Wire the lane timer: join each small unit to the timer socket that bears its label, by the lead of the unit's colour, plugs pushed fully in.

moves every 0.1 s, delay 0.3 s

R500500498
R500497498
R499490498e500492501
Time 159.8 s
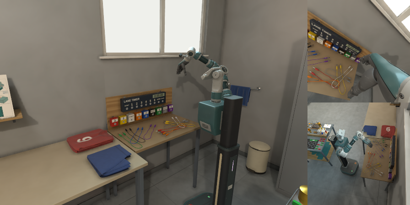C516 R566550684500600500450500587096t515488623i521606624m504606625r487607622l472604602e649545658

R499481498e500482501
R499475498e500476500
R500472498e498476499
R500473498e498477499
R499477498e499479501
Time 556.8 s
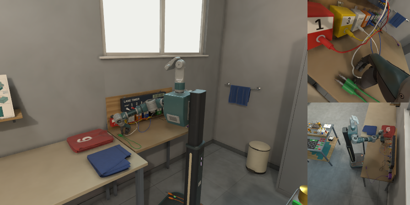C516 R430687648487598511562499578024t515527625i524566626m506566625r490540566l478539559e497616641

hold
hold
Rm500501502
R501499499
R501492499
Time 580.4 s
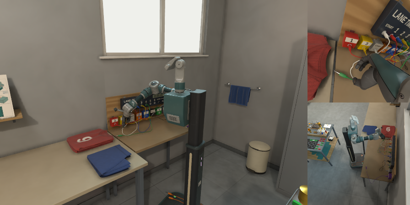C516 R430663640483599497486500599028t515525624i524568625m506569625r490540566l478539559e503579658

R490514498500499500500t501509498i499496499m500496499r500500498l501500499e496522498
R486523498t500503500i500499500m500499500r499500500l501500500e493529494
R485528499t500498500e492529491
R487529499r500500501l500500501
R490530498501499501500e497536493
R493529499e501541496
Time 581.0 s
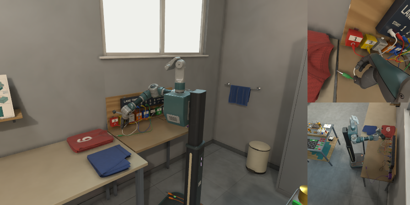C516 R425672640483599497485501599022t515529624i524567625m506567625r490540566l479539559e501588656

R497526500e504537498
R499520500e503527497
R501514499e503520498
R501508499e503513499
Re501506499
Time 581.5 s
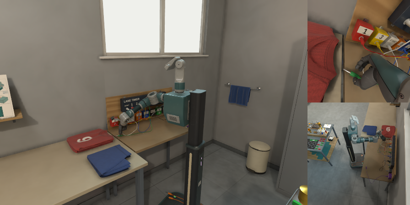C516 R422686640483599497484500599026t515526624i524567625m506567625r490540566l479539560e501605654

hold
Rm500501501
hold
Rm500502502
hold
R501502498500500500500t500504500i500496500m500497501
R502501497501500500500e499505498
R502501497502500500500i500496500m500496500e500506498
R502501497502500501500t500503500i500496500m500496500e500509498
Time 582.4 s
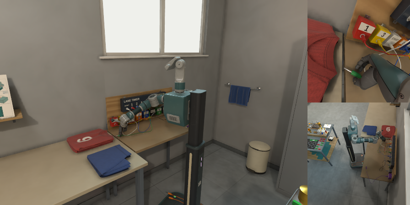C516 R422687641483598498484499599025t515526624i524567625m506566624r490540566l479539560e501608654

R501501497502500501500t500503500i500496500m500496500e501508498
Rt500503500i500496500m500497501
Rt500503500i500495500m500496500
Rt500501500i500495500m500496500
Rt500499500i499500500m500498500
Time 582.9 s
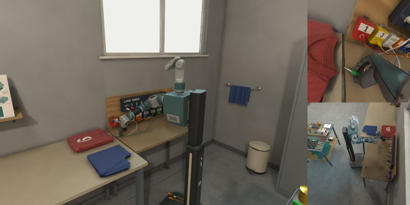C516 R422687640482598502484495599014t515531624i524560625m506561625r490540566l479539560e502611653

Rt500508498i499496498m500497499r500500499l500500499
R501502498t501516495i498493497m499494497r500500497l500500497
Rt502522493i498490496m499491496l501500497
Rr500500497
R501500498r500500497l501501498
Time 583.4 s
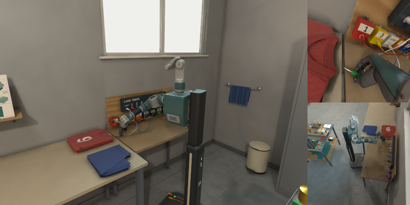C516 R422687640482598502484495599011t515532624i524558625m506558625r490540566l479539559e502611653

R501497498l500500498
R502493498r500500497l500500498
R504488497i499490497r500500497l500500498
R508485494500502500500
R513483491500504500500r500501497l500501498
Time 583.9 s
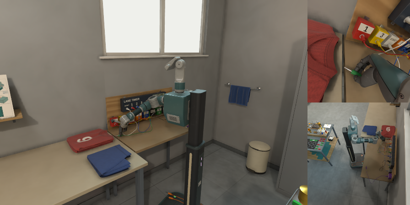C516 R422687640482598502484495599009t515534624i523558625m506558625r490540561l479540555e502610654

R520478488500507501500
R529472487500510501500
R537470490500512501500r499501499l500501498
R542472496500513501500
R545477502499513501500
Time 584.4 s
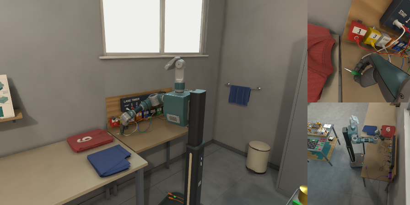C516 R429677636481598503491495600009t515534624i524557626m506558625r490541557l479541552e503605658

R547481508499513501500r500502499e516484521
R547485513500513501500e516473521
R547488516500513501500e517468520
R546491519500514501500
R546492521500514501500
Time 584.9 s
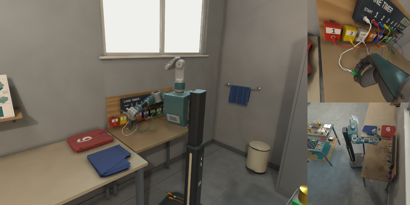C516 R451665637479598506514497599009t515534624i524557626m506558625r490543556l478542551e511597668

R545494523500513500500
R544495524500513501500
R543497525500513501500
R543497526500513501500
R542498527501513501500
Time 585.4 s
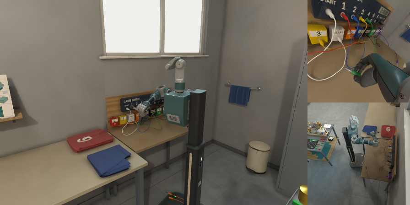C516 R474661649478597511536498593009t515534624i524557626m506558625r490543556l478542551e526591680

R541498527501513501500
R540499528501513501500
R540499528501513501500
R540499529501513501500
R540499529500513501500
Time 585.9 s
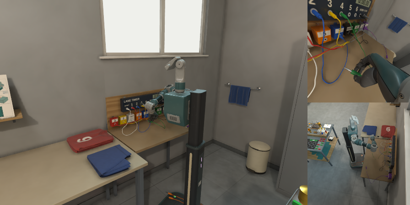C516 R498660665478596517559499581009t515534624i524557626m506558625r490543556l478542551e547591690

R539499530501513501500
R539500530501511501500
R538500531501507501500
R537499532501503501500
R536499534502501500500
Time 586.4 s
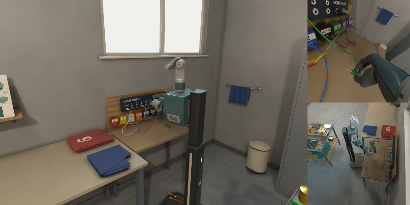C516 R517660680480596522574500567009t515534624i524557626m506558625r490543556l478542551e574590694

R534500535
R532500537502500501500
R528500540
R524500543502501501500
R519500545
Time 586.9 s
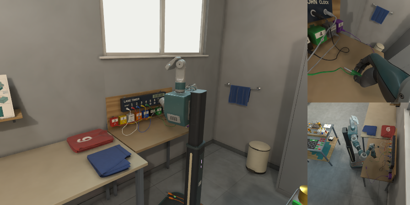C516 R535660698480595524577500563009t515534624i524557626m506558625r490543556l478542551e602590688

R511502544502500501500
R502503542
R492505538
R483505535
R478506531
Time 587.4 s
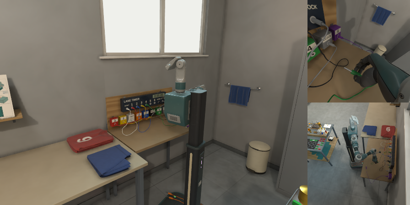C516 R545661722478594526577500563009t515534624i524557626m506558625r490543556l478542551e612591683

R476507527
R478510522
R480513517
R482516513
R485518511
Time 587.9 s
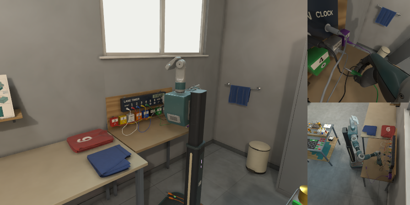C516 R535665739479594526577500563009t515534624i524557626m506558625r490543556l478542551e599591689

R489515507
R495508502
R499501499
Re492483503
hold
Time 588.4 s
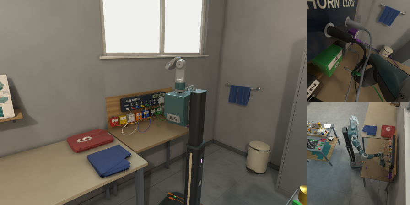C516 R527673746479594526577500563009t515534624i524557626m506558625r490543556l478542551e589594692

hold
hold
hold
hold
R497499503500501500500
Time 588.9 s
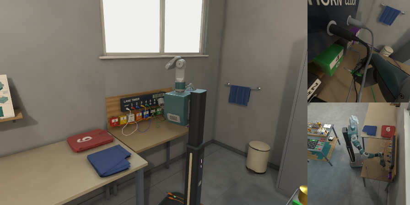C516 R527673746478594527577500563009t515534624i524557626m506558625r490543556l478542551e587590692

R493499507
R491499508500501501500
R493499506500501501500
R495499504
R497499503
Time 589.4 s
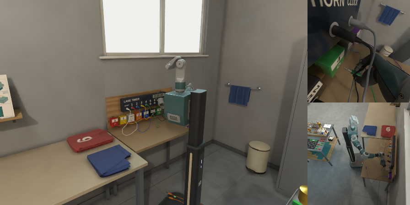C516 R526673748479594527578500563009t515534624i524557626m506558625r490543556l478542551e584590693

R497499503
R497499503
hold
hold
hold
